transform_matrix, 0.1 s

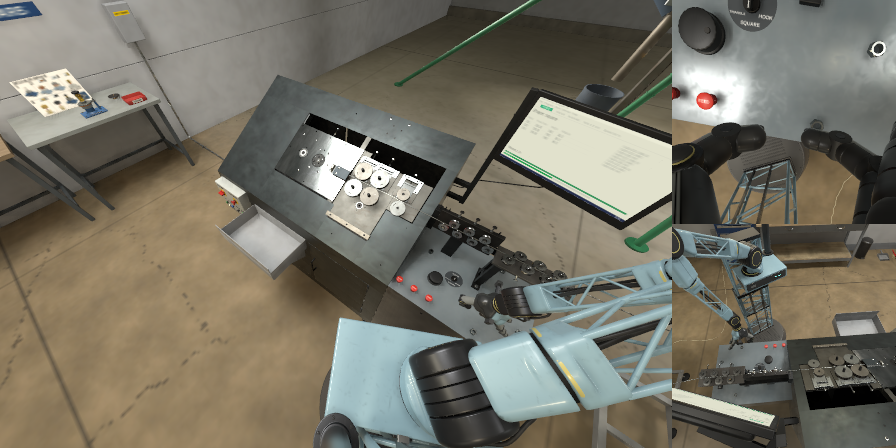R 382 -303 986, 21 -2 -98, -37 -93 -6, 35, tips 0 -30 158, 30 122 160, 0 28 160, -30 122 160. Base. Camera 13 215 1939, 60 10 -80, 16 -99 0
matrix: 0.906 -0.370 0.205 0.382 -0.374 -0.927 -0.018 -0.303 0.197 -0.061 -0.979 0.986; gripper: 0.035; thumb: 0.000 -0.030 0.158; index: 0.030 0.122 0.160; middle: 0.000 0.028 0.160; ring: -0.030 0.122 0.160
base: 0.000 0.000 0.000

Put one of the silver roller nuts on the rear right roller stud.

matrix: 0.960 -0.236 0.148 0.352 -0.235 -0.972 -0.028 -0.332 0.151 -0.008 -0.989 0.963; index: 0.030 0.126 0.156; ring: -0.030 0.126 0.156
